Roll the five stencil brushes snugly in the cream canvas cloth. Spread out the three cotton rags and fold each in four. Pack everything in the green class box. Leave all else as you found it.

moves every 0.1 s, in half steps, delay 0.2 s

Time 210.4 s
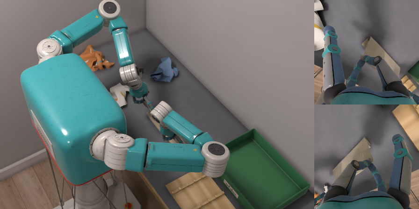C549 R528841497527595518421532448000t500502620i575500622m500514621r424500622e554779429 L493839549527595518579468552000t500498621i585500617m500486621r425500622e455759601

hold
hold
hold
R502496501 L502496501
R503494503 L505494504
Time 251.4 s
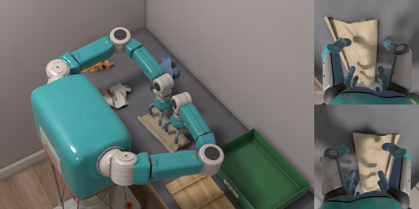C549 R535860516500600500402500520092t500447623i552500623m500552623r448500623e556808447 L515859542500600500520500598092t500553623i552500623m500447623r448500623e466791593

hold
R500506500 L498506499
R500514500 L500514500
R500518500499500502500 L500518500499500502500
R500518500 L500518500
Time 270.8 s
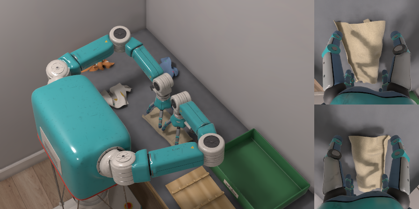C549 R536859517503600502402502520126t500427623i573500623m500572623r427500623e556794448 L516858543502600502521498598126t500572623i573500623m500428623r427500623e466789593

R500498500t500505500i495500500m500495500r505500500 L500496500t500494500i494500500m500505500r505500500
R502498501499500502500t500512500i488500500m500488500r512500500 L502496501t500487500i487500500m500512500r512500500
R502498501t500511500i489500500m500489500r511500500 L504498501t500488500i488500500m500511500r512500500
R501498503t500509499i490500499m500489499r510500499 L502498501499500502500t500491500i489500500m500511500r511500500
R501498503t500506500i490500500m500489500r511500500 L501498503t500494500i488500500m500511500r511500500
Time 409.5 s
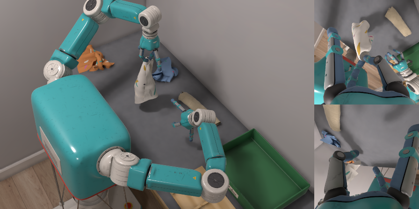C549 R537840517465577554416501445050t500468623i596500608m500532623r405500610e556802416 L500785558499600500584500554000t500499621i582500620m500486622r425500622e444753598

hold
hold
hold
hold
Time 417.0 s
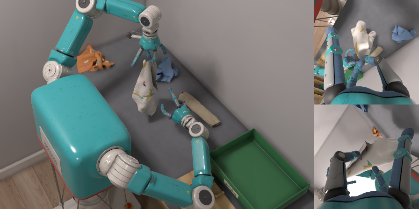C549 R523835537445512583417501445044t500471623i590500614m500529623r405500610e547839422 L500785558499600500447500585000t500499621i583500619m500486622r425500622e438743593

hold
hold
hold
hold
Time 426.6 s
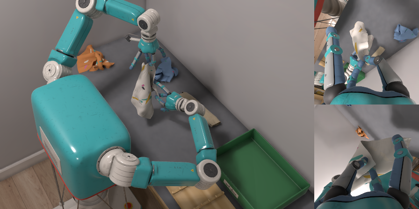C549 R514833545434538565429498429000t500495626i575500622m500508628r425500622e554822439 L498787555499600500450500586000t500499621i583500619m500486622r425500622e438743593

R511482451479504480500 L491508482500506500500
R511480451479504480500 L489508482500508500500
R511478451479502482500 L490510480500508500500
R507476454479502482500 L490510480500508500500
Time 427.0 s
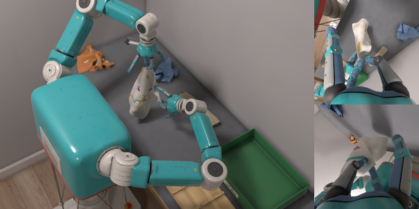C549 R517830534442556559427496432000t500495626i575500622m500508628r425500622e557808432 L497789551499600500454500589000t500499621i583500619m500486622r425500622e439743593

R507476454479504482500 L492510480500508500500
R507474456479504480500 L490510480500508500500
R507474456479504480500 L490510480500506500500
R506472458479504482500 L490510480500506500500
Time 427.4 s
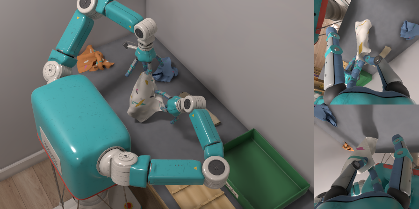C549 R519826524452572551424496435000t500495626i575500622m500508628r425500622e558796427 L495792547499600500459499591000t500499621i583500619m500486622r425500622e439743592

R504470457479504482500 L490508480500508500500
R504470459479502482500 L492508480498508499500
R503468461479502482500 L491510482498508499500
R500468462479504480500 L491508482500506500500
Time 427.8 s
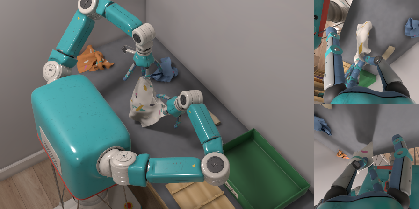C549 R521820514464584540422496438000t500495626i575500622m500508628r425500622e556785424 L494794543499600500464499593000t500499621i583500619m500486622r425500622e440743591

R500466462479504480500 L491508482500506500500
R500464462479504482500 L491506482500506500500
R497464465479504482500 L494506487500506500500
R497464467481504481500 L493504489
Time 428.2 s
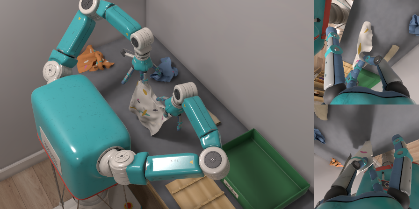C549 R522814506477594526420497440000t500495626i575500622m500508628r425500622e554776424 L492797539499600500469500595000t500499621i583500619m500486622r425500622e442744591

R496462469481504483500 L493504489500504500500
R495462471481504483500 L495502490
R494466475482502483500 L496502492500504500500
R494472481485502488500 L496502492
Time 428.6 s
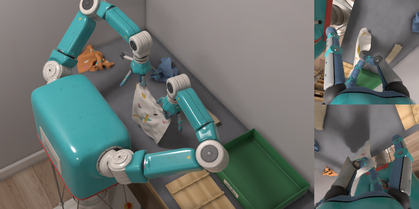C549 R522806498490599512418499443000t500495626i575500622m500508628r425500622e551768425 L491798537499600500472500596000t500499621i583500619m500486622r425500622e442744590

R496478486488502492500 L496502492
R497486490494502494500 L498500495501502498500
R498492495497500497500
L498498499500500500500
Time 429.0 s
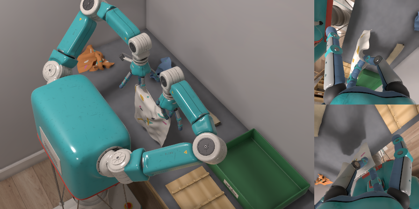C549 R521801493499600501417500445000t500496626i575500622m500508628r425500622e549762428 L490799536499600500474500597000t500499621i583500619m500486622r425500622e443744590

hold
hold
hold
hold
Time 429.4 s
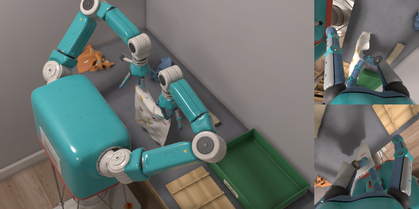C549 R521800493501600500417500445000t500496626i575500622m500508628r425500622e549761429 L490800535499600500475500597000t500499621i583500619m500486622r425500622e443744590

hold
hold
hold
hold
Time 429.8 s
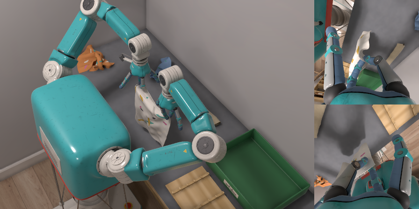C549 R521800493500600500417500445000t500496626i575500622m500508628r425500622e549761429 L490800535499600500475500597000t500499621i583500619m500486622r425500622e443744590

hold
hold
hold
hold
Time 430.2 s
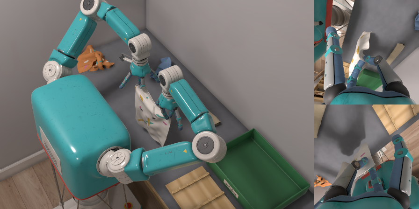C549 R521800493500600500417500445000t500496626i575500622m500508628r425500622e549761429 L490800535499600500475500597000t500499621i583500619m500486622r425500622e443744590

hold
hold
hold
hold
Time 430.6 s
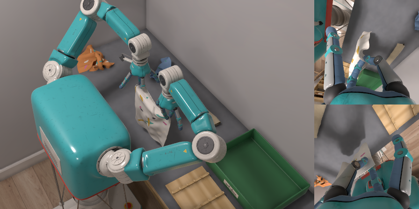C549 R521800493500600500417500445000t500496626i575500622m500508628r425500622e549761429 L490800535499600500475500597000t500499621i583500619m500486622r425500622e443744590

hold
R492506493 L491504495
R485514488 L482512490
R479520482 L475520487
R474524478 L470526483
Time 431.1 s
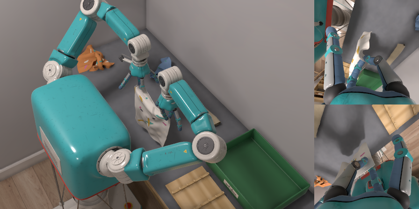C549 R520801492500600500417500445000t500496626i575500622m500508628r425500622e549761429 L489801535499600500475500597000t500499621i583500619m500486622r425500622e443744590

R472530478 L470530483
R475534481 L472532484
R486538487 L482538492
R496542494 L492544497
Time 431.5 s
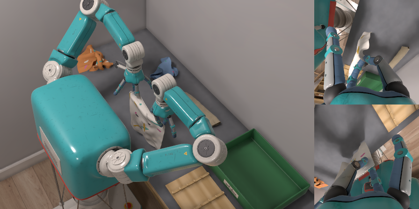C549 R515807488501600500417500445000t500496626i575500622m500508628r425500622e549762427 L484807531500600500475500597000t500499621i583500619m500486622r425500622e443744590

R508542503 L504544506
R516542510499500502500 L513542511
R521540514499500504500 L520540515
R523536514497500503500 L524538517
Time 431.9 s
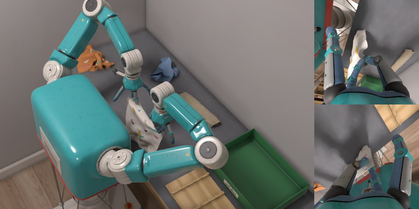C549 R514816488500600500417500445000t500496626i575500622m500508628r424500622e551766427 L483816531500600500475500597000t500499621i583500619m500486622r425500622e445746591

R526534515496500505500e508522507 L526536517
R528534518496500505500e508522507 L525536519
R528534518496500505500 L525534519
R527534520496500505500 L526534517
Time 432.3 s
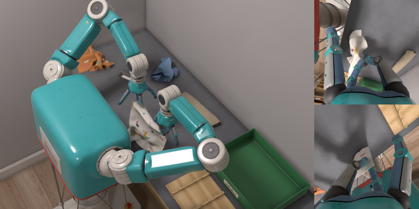C549 R520825491497600498416496445000t500496626i575500622m500508628r424500622e553772428 L488825535499600500475500597000t500499621i583500619m500486622r425500622e449751592

R528534518495500507500 L526536517
R528534518495500507500 L528536518
R528532518496500505500 L527534520
R527532520496500505500 L528532518
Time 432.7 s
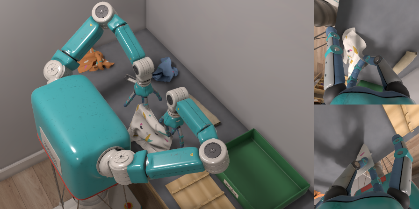C549 R526833495492599494417490445000t500496626i575500622m500508628r425500622e555777431 L494833538499600500475500597000t500499621i583500619m500486622r425500622e452756593

R525532519495500507500 L526534517
R528532518495500509500 L526532517
R528530518495500509500 L527530520
R529528521495500509500 L530530519
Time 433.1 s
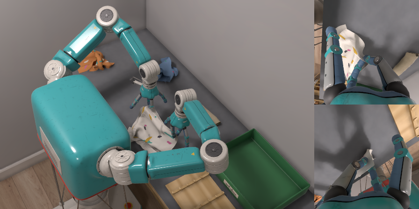C549 R532840499487599491417484446000t500496626i575500622m500508628r425500622e556783434 L500841542499600500475500597000t500499621i583500619m500486622r425500622e456762594

R529530521494500511500 L528530518
R529530521492500510500 L530530519
R529528521492500510500 L530530519
R529528521494500511500 L528530518
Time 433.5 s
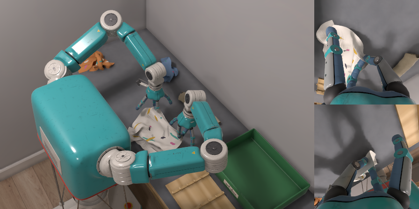C549 R538848503479597486419475447000t500496626i575500622m500508628r425500622e557789439 L507848547499600500475500597000t500499621i583500619m500486622r425500622e459768594

R529530521494500511500 L528530518
R529530521492500510500 L530530519
R529528521492500510500 L530530519
R531526521492500510500 L528530518
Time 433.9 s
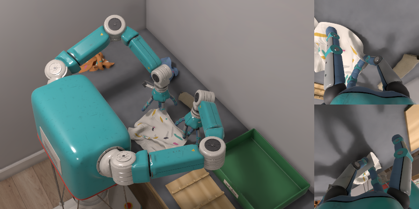C549 R545855508470593480422464449000t500496625i575500622m500508628r425500622e556796448 L514856551499600500475500597000t500499621i583500619m500486622r425500622e462775594

R532526524492500512500 L528528518501500498500
R532524524494500513500 L529528521
R532520524495500507500 L531524521
R531516521497500503500 L530518519
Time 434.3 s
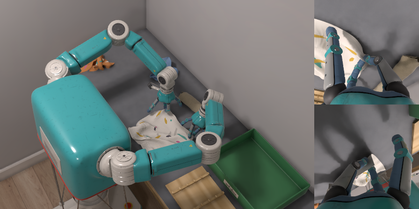C549 R552861512463589475425455451000t500496625i575500622m500508628r425500622e554800455 L520862555499600500475500597000t500499621i583500619m500486622r425500622e464780593

R526510517 L525510515
R519506513 L518506510
L511500506
hold
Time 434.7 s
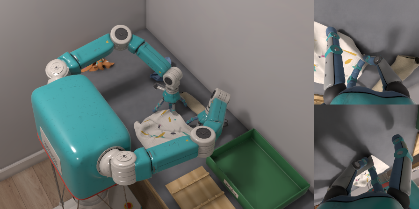C549 R558864516460588474426452452000t500496625i575500622m500508628r425500622e550805465 L526866559499600500475500597000t500499621i583500619m500486622r425500622e467785592

hold
hold
R500496500
hold
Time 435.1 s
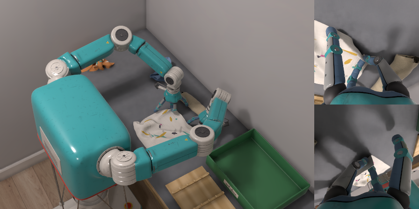C549 R558865517461588474426452452000t500496625i575500622m500508628r425500622e550805467 L527866560500600500475500597000t500499621i583500619m500486622r425500622e467786591

Rt500517488i504500499m500471481r497500498 Lt500492494i504500497m500518490r497500499
Rt500501495i512500494m500490492r488500494 Lt500506499i509500494m500506496r488500494
Rt500486499i518500489m500510497r483500490 L498498499t500519502m500495501r487500493
Rt500483499m500514496r485500490 Lt500518502i512500490m500491502r487500492
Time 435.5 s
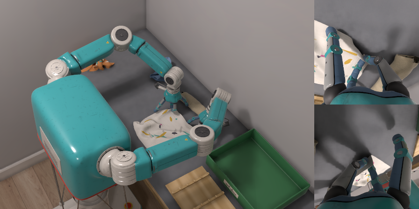C549 R559864517461588474426453452000t500496625i577500621m500508628r423500621e550805467 L527866560500600500475500597000t500499621i583500619m500486622r423500621e467786591

Rt500482499i511500492m500516496r490500492 Lt500518502r491500493
Rt500492499i506500495m500510498r494500495 Lt500509501r493500494
Rt500498500m500504500r497500497 Lt500504500i505500496r497500497
Rr497500497 Lm500499500
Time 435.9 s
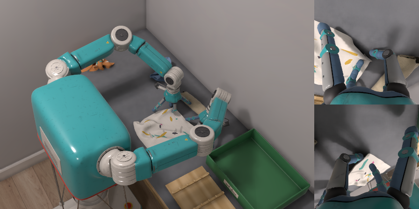C549 R559865517461588474426453452027t500478623i595500610m500519622r407500612e550805467 L527866560500600500475500597027t500520623i592500612m500480623r409500613e467786591

Ri502500498 Li502500498r496500497
Li502500498
Li502500498
Ri503500497 Lr497500497
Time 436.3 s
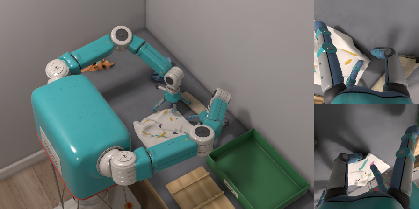C549 R559865517461588474426453452030t500478623i594500611m500522623r404500609e550805467 L527866560500600500475500597030t500522623i594500610m500479623r408500613e467786591

Lr497500497
R500494500 L498488499i503500497
R500488500 L497478501
R502482501501500498500 L497466503
R504478501503500497500 L494456504500502500500
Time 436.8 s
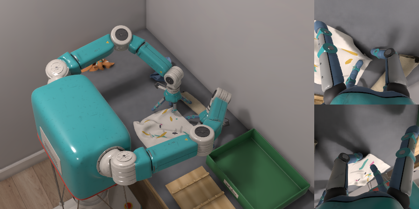C549 R559864517461588474426452452030t500478623i594500610m500522623r404500608e550805467 L526865560500600500475500597030t500522623i594500610m500478623r407500611e467785591

R503472503503500497500 L486448504500512500500
R503468503503500497500 L478448501500524500500
R500464500505500493500 L473456499500530500500
R496460492505500491500 L473464497500532500500
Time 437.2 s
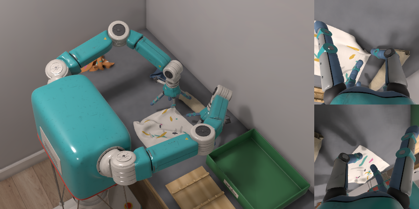C549 R560859518462589475425455451030t500478623i594500610m500522623r404500608e550802466 L525856561500600500481500598030t500522623i594500610m500478623r407500611e465781593

R488458485506500489500 L474468495500534500500e484476509
R481458481508500488500 L474470495500534500500
R476460477509500486500 L472470497500534500500
R476464473508500488500 L472470497500534500500
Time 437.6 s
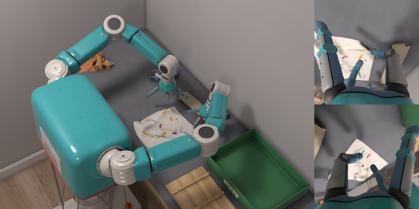C549 R559852516469592479423462449030t500478623i594500610m500522623r404500608e552797461 L519849560500600500505500600030t500522623i594500610m500478623r407500611e461775596

R473466474508500488500 L472472497500534500500
R473466474509500486500 L470474494500534500500
R471470473509500486500 L470476494500534500500
R468474470508500488500 L468480493500534500500
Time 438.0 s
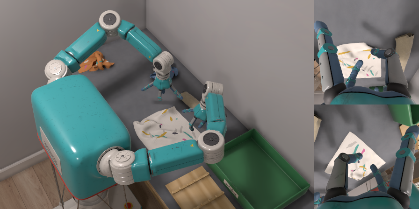C549 R553845511478596485419473447030t500478623i594500610m500522623r404500608e555790449 L513843559499600500531500595030t500522623i594500610m500478623r407500611e456771599

R466480469508500488500 L467484493500534500500
R464484470509500486500 L465486490500534500500
R464488470508500488500e499478461 L463490489500534500500
R467492472508500490500 L462494489500532500500
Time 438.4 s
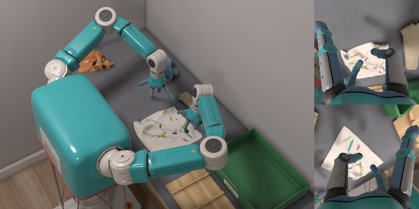C549 R547840505488599491417485446030t500478623i594500610m500522623r404500608e556785440 L507840558499600500554501584030t500522623i594500610m500478623r407500611e452769602

R471494475507500492500 L462494487500532500500
R473494480505500491500 L464494488500532500500
R478496484505500493500 L467496491500528500500
R480496485505500493500 L473496493500524500500
